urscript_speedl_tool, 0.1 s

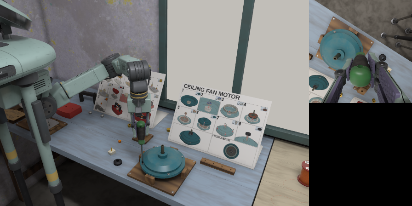R -61 570 846, 0 100 0, -100 0 0, 31. Base. Camera 1569, -1 47 88, 100 2 0

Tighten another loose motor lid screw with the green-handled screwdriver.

speedl(in_tool([-0.001, -0.006, 0.000, -0.06, 0.02, 2.20]), a=5)
rq_move(208)
set_base([0.000, 0.000, 0.00])
